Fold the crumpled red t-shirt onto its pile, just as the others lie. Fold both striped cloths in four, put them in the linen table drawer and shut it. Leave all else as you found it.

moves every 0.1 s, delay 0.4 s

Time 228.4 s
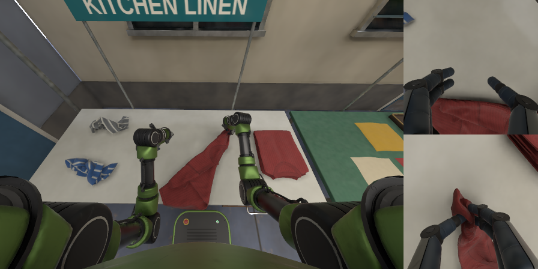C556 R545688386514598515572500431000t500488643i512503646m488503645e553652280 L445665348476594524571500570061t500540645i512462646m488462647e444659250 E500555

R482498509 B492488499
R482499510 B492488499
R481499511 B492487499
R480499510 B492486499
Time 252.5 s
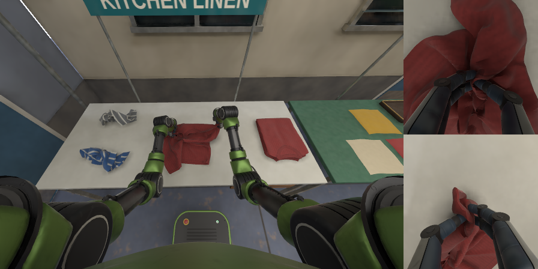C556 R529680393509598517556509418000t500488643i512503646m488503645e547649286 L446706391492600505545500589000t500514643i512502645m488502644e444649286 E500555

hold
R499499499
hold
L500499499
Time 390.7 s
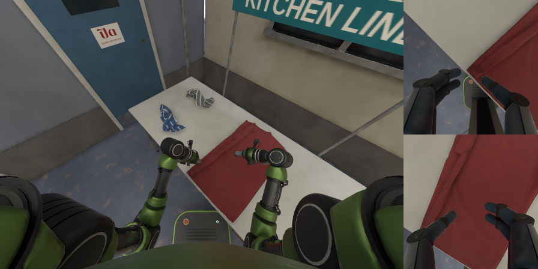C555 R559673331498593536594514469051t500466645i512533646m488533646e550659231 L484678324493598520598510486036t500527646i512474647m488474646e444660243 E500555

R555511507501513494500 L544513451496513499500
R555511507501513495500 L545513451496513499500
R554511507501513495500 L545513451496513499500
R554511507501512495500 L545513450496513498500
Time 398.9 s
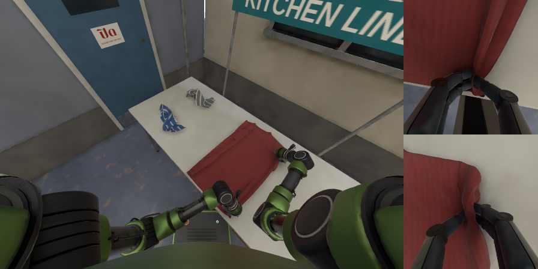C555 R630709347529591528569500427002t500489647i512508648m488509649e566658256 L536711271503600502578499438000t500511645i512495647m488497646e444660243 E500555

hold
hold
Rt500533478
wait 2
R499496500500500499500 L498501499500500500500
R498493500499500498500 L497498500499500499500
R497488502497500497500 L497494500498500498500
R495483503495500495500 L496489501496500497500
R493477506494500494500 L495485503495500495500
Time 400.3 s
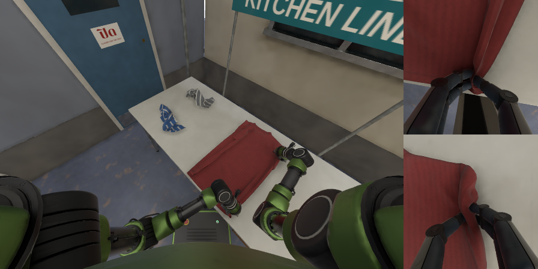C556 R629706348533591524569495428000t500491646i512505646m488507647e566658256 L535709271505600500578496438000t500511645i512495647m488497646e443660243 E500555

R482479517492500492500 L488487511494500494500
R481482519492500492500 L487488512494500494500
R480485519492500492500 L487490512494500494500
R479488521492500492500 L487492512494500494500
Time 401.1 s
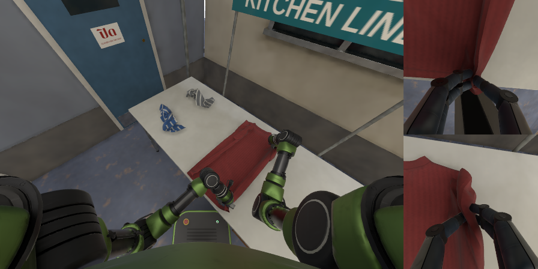C556 R620693357548587509566471431000t500491646i512505647m488507648e565657264 L530700277518597486577477440000t500511645i512495647m488497646e440660241 E500555

R478501522492500492500 L485501514494500495500
R478505521492500492500 L486503513494501495500
R478507521492500492500 L486504513494500494500
R479510520492500492500 L487506512494500494500
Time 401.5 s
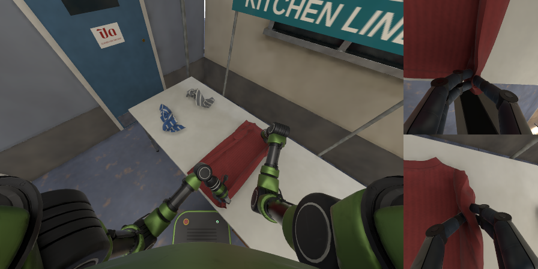C556 R613691364555584502563460434000t500492645i512505647m488507648e565655271 L526698282524595480575468442000t500511645i512495647m488497646e441660240 E500555

R480513519492500492500 L487508512493500494500m500523486
R482517517491500491500 L489510510493500493500
R484520515491499491500 L490512509493500493500
R487521512491499491500 L492513507493500493500
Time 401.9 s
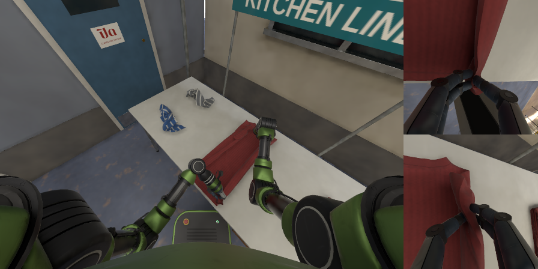C556 R607693370562579494559449438000t500492645i512505647m488507648e563652278 L522699286530592473573460444000t500511645i512496647m488497646e442660240 E500555

R489520508492499492500 L493512505494500494500
R493516505494500494500 L495509504495500495500
R495512503496500496500 L497507502496500496500
L498504501
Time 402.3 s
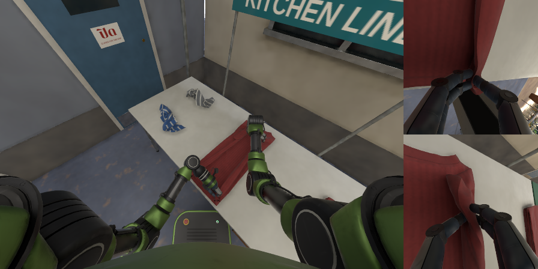C556 R602699376569571487554437443000t500492645i512505647m488507648e561649287 L519702289537587466569450448000t500511645i512496647m488497646e443660242 E500555

R498503500499500499500
hold
hold
R500499499
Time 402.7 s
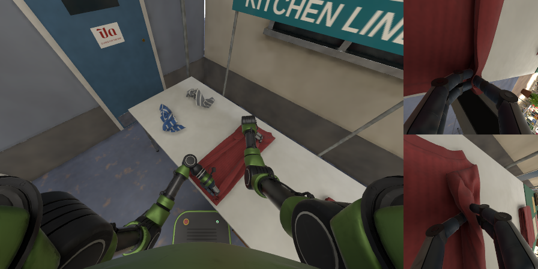C556 R600704377573565482549430448000t500492645i512505647m488507648e559645292 L517705290541582461566444451000t500510645i512496647m488497646e444660243 E500555

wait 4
R500499499
hold
hold
R501499498
R502500497
R505500494
R506500492
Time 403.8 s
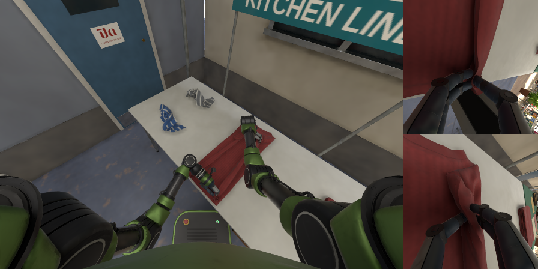C556 R600704378574565481549430449000t500492645i512505647m488507648e559645293 L517706291542582461566443451000t500510645i512496647m488497646e444660244 E500555

R508500491
R508499491
R507500492
R505500494
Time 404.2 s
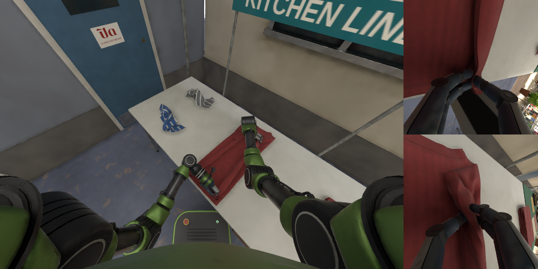C556 R601705377574565481549430449000t500492645i512505647m488507648e559645293 L517706291542582461566443451000t500510645i512496647m488497646e444660244 E500555

R503500496
hold
hold
hold
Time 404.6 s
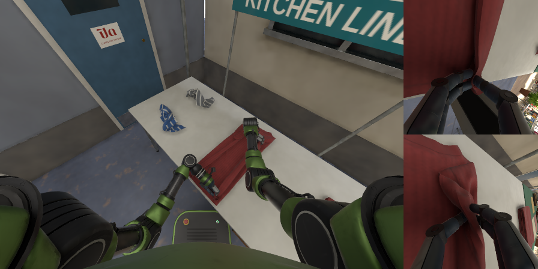C556 R603705374574565481549430449000t500492645i512505647m488507648e560647290 L517706291542582461566443451000t500510645i512496647m488497646e444660244 E500555

Rt500532479i500475486m500472484 Lt500469481i500526485
Rt500520488i500487492m500484491 Lt500480488i500514491m500511492
Rt500495498i500510499m500507498 Lt500504498i500490499m500488500
Rt500476500i500524500m500523499 Lt500521501i500477500m500472501
Rt500472501i500528500m500526499 Lt500526502i500472501m500471502
Rt500478501i500521501m500521500 Lt500520502i500478501m500480501
Rt500492500i500509500m500509500 Lt500508500i500489500
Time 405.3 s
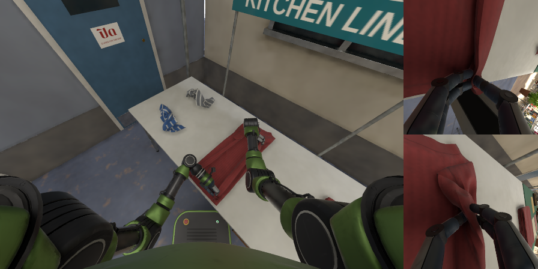C556 R604705374574565481549430449000t500492645i512506647m488507648e560647290 L517706291542582461566443451000t500511645i512496647m488497646e444660244 E500555

Rm500502500 Lm500498500
hold
hold
hold
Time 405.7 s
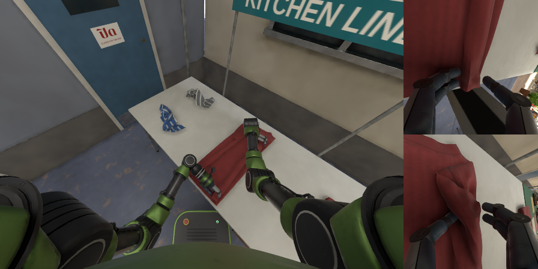C556 R604705374574565481549430449047t500467645i512531646m488531646e560647290 L517706291542582461566443451046t500533646i512470647m488469647e444660244 E500555

Rt500500501 L499499499
R499498499
hold
Rt500499500 L499498499
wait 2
R500498499
L500499500
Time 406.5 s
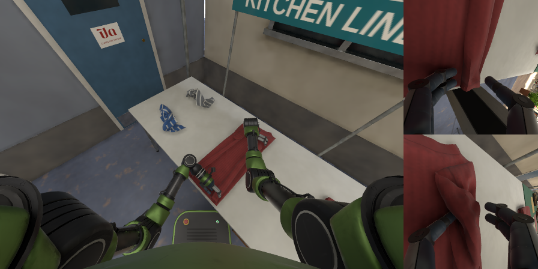C556 R604705374574565481549430449050t500466646i512533647m488534646e560647290 L517706291542582461566443451051t500534645i512467647m488467647e444660244 E500555

hold
L499498500
hold
hold
hold
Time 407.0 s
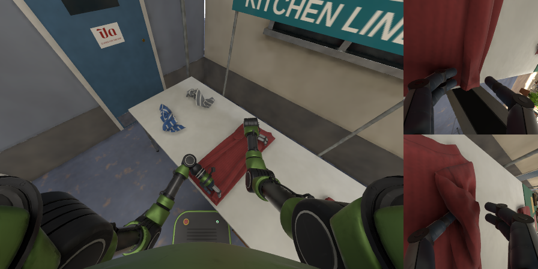C556 R604704374574565481549430449051t500466646i512533647m488534646e560647290 L517705291542582461566443451051t500534645i512467647m488467647e444660244 E500555

L500499499
L500498499
R500498499
R499498499 L499498500
R499497499 L498498500
R496496500 L497495501
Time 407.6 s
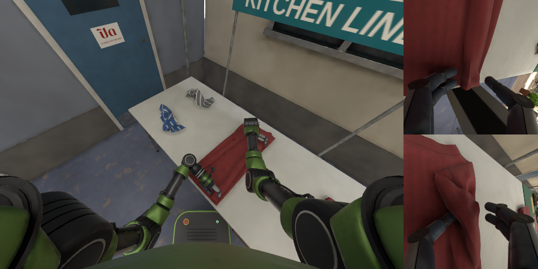C556 R604704374574565481549430449051t500466646i512533647m488534646e560647290 L517705291542582461566443451051t500534645i512467647m488467647e444660244 E500555

R493493501 L496492502
R488490502 L494487505
R484486503 L491483507
R480483503 L489479510501499500500
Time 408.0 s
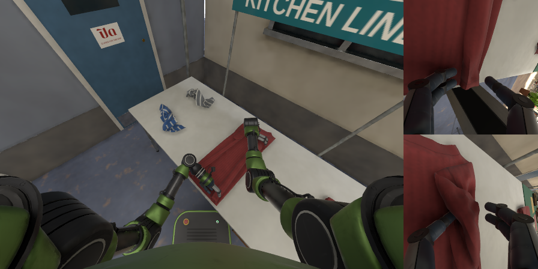C556 R604704374574565481549430449051t500466646i512533647m488534646e560647290 L517704291542582461566443451051t500534645i512467647m488467647e444660244 E500555

R477480503501499502500 L486476513502498501500
R475477501503498505500 L484476517503495502500
R475476499506496508500 L481476521504492503500
R474473497508495512500 L479478525506488504500
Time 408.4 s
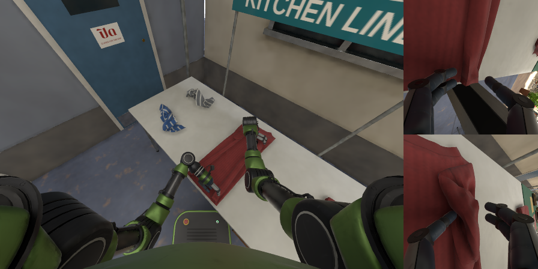C556 R601702375574565481549430449051t500466646i512533647m488534646e559647290 L515701292542582461566443451051t500534645i512467647m488467647e444660244 E500555

R474472494510494514500 L477478529508486506500
R474470493511494516500 L476479531509484506500
R474471493511494517500 L475479532509483507500
R476473493510494516500 L477481530509484506500
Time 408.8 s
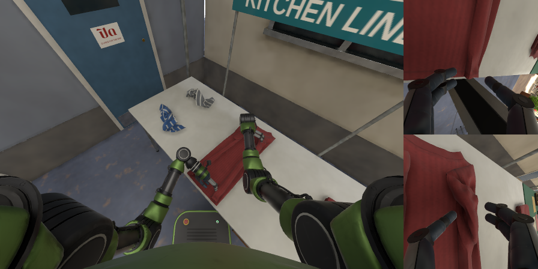C556 R593695375571568485553433448051t500466646i512533647m488534646e557648288 L511694297542584465569445453051t500534645i512467647m488467647e444660244 E500555

R479475494509494514500 L480483527508486505500
R484481495507495511500 L484487521507489504500
R489486497506497508500 L488490515505492503500
R493492497
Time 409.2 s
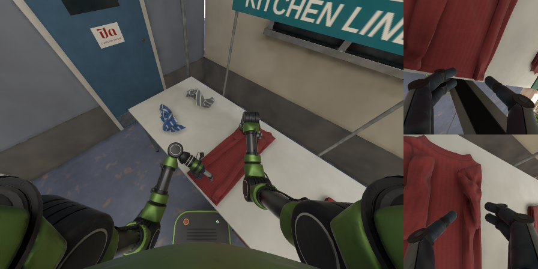C556 R585687374560580498566449445051t500465646i512533647m488534646e557651282 L503687308542589479579453460051t500534645i512467647m488467647e444660244 E500555

L497497504
hold
R499499499500500501500
hold
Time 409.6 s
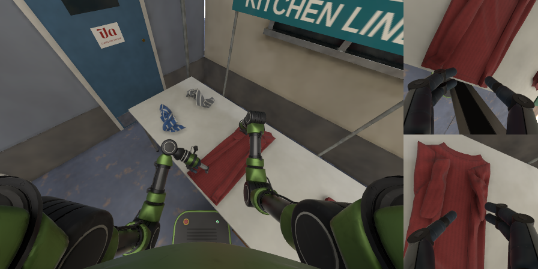C556 R579680373548587508575464445051t500465646i512533647m488534646e558653277 L498683316539592492586460468051t500534645i512467647m488467647e444660244 E500555

hold
hold
L501502498501501501500
L503504498501503503500
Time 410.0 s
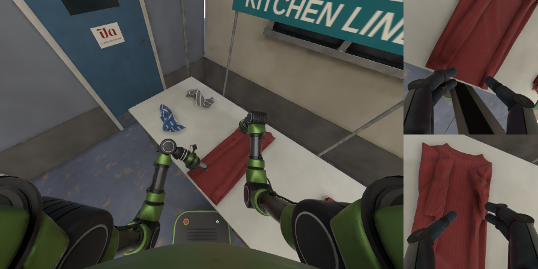C556 R578680373546588510576466445051t500465646i512533647m488534646e558653277 L497682317539592494587461469051t500534645i512467647m488467647e444660244 E500555

L506510497502505505500
L508514496504508508500
L511519495505511510500
L514523494506513512500
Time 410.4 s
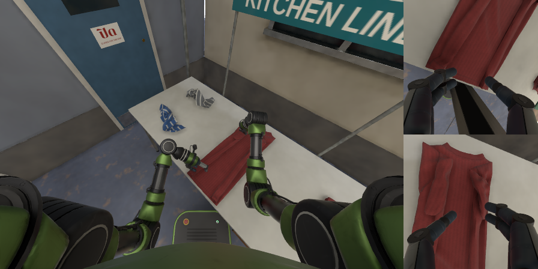C556 R578680373546588510576466445051t500465646i512533647m488534646e558653277 L497682317538592494587462469051t500534645i512467647m488467647e444660244 E500555

L515525493506514513500
L516526493507514513500
L515527493507515513500
R500499499 L515526493506514513500
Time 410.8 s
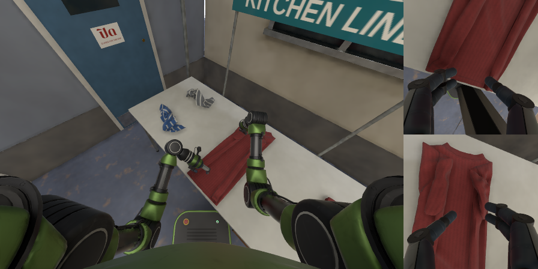C556 R578680373546588510576466445051t500465646i512533647m488534646e558653277 L500687316529595494587471460051t500534645i512467647m488467647e444660245 E500555

L513525494506513512500
L512523494505511510500
L508521495504508507500
L505519496502506504500
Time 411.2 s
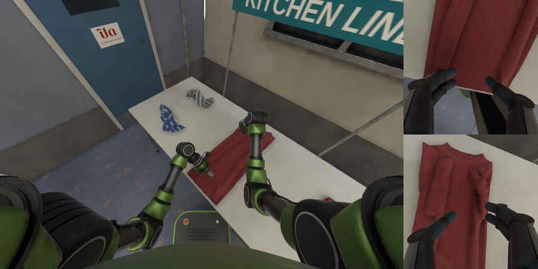C556 R578680373546588510576466445051t500465646i512533647m488534646e558653277 L504696314515599498582487445051t500534645i512467647m488467647e446659248 E500555

L503517498501503502500
L501515499
L500513499
L500511499
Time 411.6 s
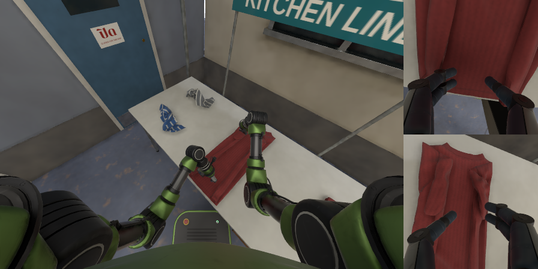C556 R578680373546588510576466445051t500465646i512533647m488534646e557653277 L508704313504600502576498435051t500535645i512467647m488467647e448659250 E500555

L500509499
L500506499
hold
hold
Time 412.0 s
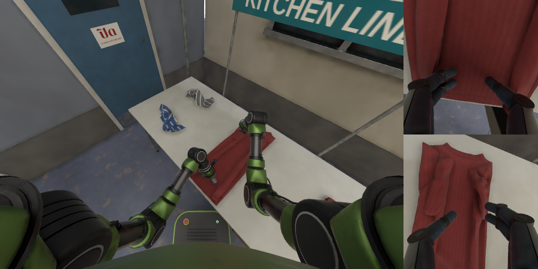C556 R578680373546588510576466445051t500465646i512533647m488534646e558653277 L508709312502600502575500434051t500535645i512467647m488467647e448659250 E500555

hold
hold
hold
L499500499
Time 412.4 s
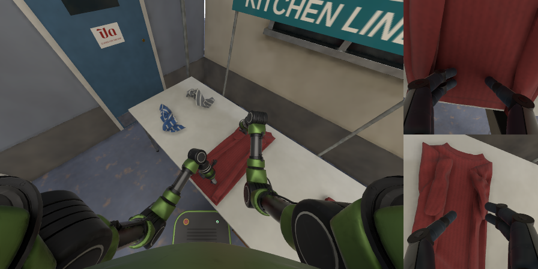C556 R578680373546588510576466445051t500465646i512533647m488534646e558653277 L508711312503600502575500434051t500534645i512467647m488467647e448659250 E500555

L499501499
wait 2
L498501498
L497501497m500499500
L495501495
L492501492
L490501490t500499500m500499500
L489501489
L489501489
L489501489
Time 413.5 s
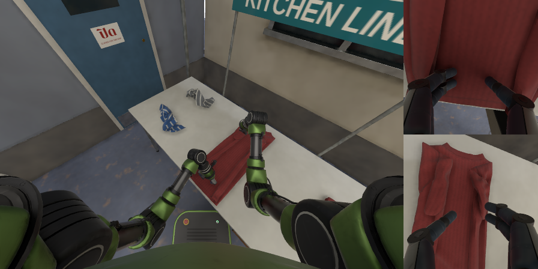C556 R578680373546588510576466445051t500465646i512533647m488534646e557653277 L508711312503600502575500434050t500535645i512467647m488467647e447659249 E500555

L489501489
L489501489
L489501489
L488501489i500500499
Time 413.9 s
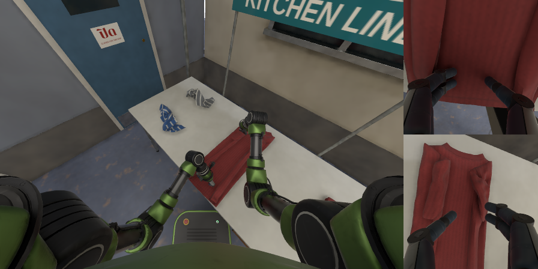C556 R578680373546588510576466445051t500465646i512533647m488534646e558653277 L505711309503600502575500434050t500534645i512467647m488467646e445660246 E500555

L488501489
L489501489
L490501490
L491501491i500500501
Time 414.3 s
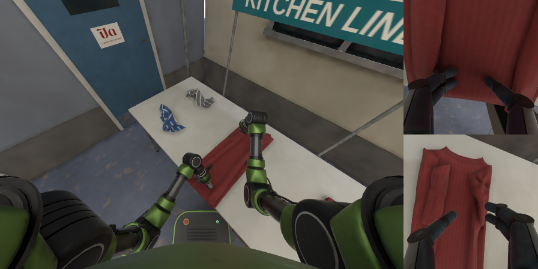C556 R578680373546588510576466445051t500465646i512533647m488534646e558653277 L502711306503600502575500434050t500534645i512467647m488467646e443660242 E500555

L493501493m500499501
hold
Lt500501500
hold
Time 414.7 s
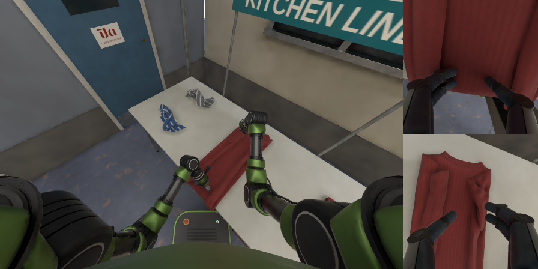C556 R578680373546588510576466445051t500465646i512533647m488534646e558653277 L499711303503600502575500434050t500534645i512467646m488467646e441659239 E500555

hold
Lm500498501
hold
hold
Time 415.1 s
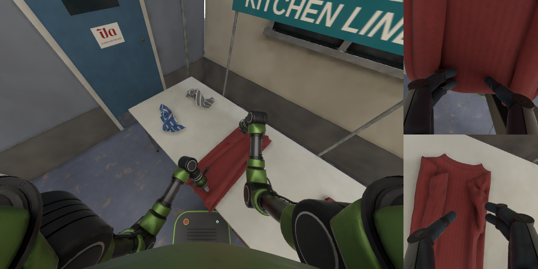C556 R578680373546588510576466445051t500465646i512533647m488534646e558653277 L497711302503600503575500434050t500534645i512467647m488467647e440659237 E500555

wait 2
Rt500499500i500501500m500501500 Li500499500m500497500
R497498500501498500500t500498500i500502500m500502500 L499501499t500503500i500498500m500495500
R494496501501496500500 L499500499
R488494503503492501500 L499498499t500503500i500498500m500495501
R483491505504488502500 L499496499i500498500m500495501
R478488506505485503500 L499495499t500501500
R474486507506482503500 L499493499t500499500
R472486508507480504500 L499492499t500499500m500501499
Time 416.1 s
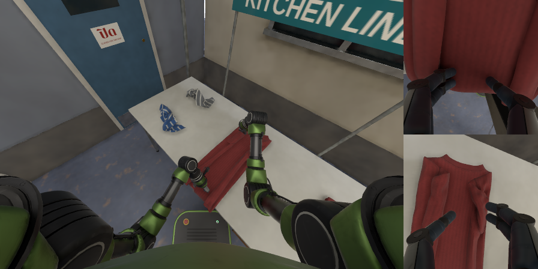C556 R577679374546588511578467446054t500464646i512535646m488535646e557653277 L497711302502600502575500434054t500536645i512466647m488465646e440659237 E500555

R471486509507479504500 L500492499m500503499
R471485509507479504500 L500492499
R470485509507479504500 L500492500
R470485509508479504500 L500492500
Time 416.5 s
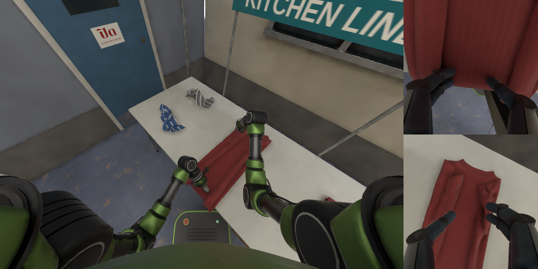C556 R570676376540589523586472458054t500464646i512535646m488535646e557654276 L497709302503600502575500434057t500537645i512464647m488461647e440659237 E500555

R470485510508479504500 L500492500
R471485510508479504500 L500492499
R471485510507479504500 L500492499
R471485510507479504500 L500492499
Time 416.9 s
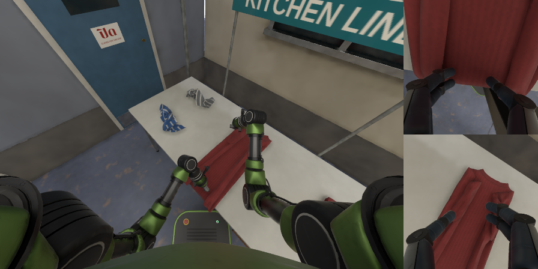C556 R561671380529588538595478477054t500464646i512535646m488535646e556654276 L497707302503600502575500434056t500537645i512464647m488464646e440659237 E500555

R471485510507479504500 L500492499
R471485510507479504500 L500492499
R471485509507479504500 L500492499
R471486509507479504500 L500492499
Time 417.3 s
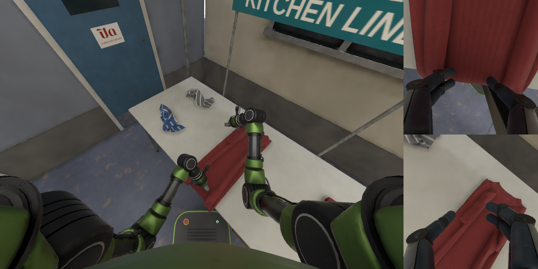C556 R551667383516585551599483498054t500464646i512535646m488535646e556653276 L497704302503600502575500434056t500537645i512464647m488464646e441659237 E500555

R472485510507479504500 L499492500
R472486510507479504500 L499491501501500500500
R474487509507480504500 L497490504502499499500
R478488508506484503500 L494486512503498498500
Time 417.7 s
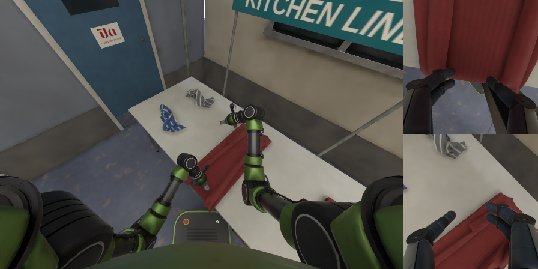C556 R542662387500581558597486520054t500464646i512535646m488535646e556652279 L497702302503600502575499434056t500537645i512464647m488464646e441659238 E500555

R483491506505487502500 L490483520505497496500
R488493503 L485477532508496494500
R493496502502495501500 L480474541510495493500
L477471548512494492500
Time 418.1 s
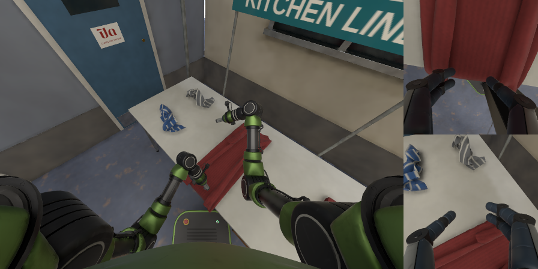C556 R533658390483576563591488540054t500464646i512535646m488535646e556650284 L497699303503600503575500434056t500537645i512464647m488464646e441659238 E500555

L476469551513493491500
R500499499 L475468553514493491500
L475468553514493491500
L476469554514494492500
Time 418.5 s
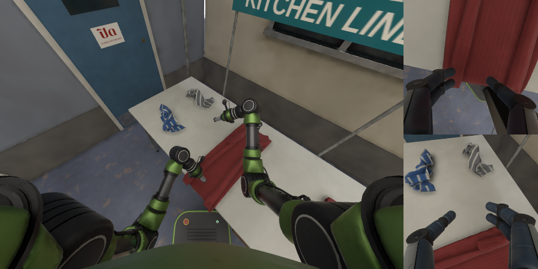C556 R529656392476574563587488548054t500464646i512535646m488535646e555649286 L492692313509599512578500438056t500537645i512464647m488464646e442660239 E500555

L478470555513494493500
L481471556513496494500
L483472558512497495500
L485474559512498497500
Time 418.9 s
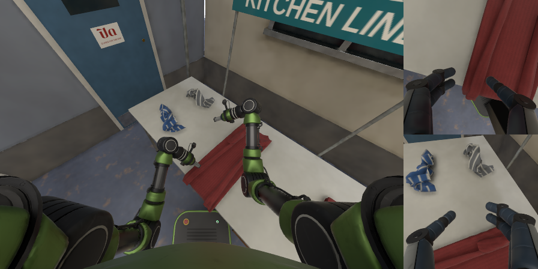C556 R529656392475573563587488548054t500464646i512535646m488535646e555649287 L485682330518595527583500444056t500537645i512464647m488464646e444660245 E500555

L487475560512498498500
L488475560512499498500
L488475560512499498500
L487474561512499499500
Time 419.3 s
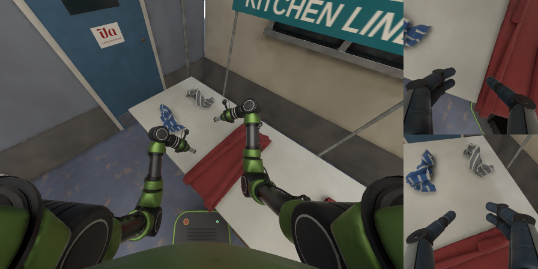C556 R529656392475573563587488548054t500464646i512535646m488535646e556649286 L479673349523589540585501447056t500537645i512464647m488464646e445659256 E500555

L488475560512499499500
L489476556511499499500
L490479549510500499500
L492484538508500499500
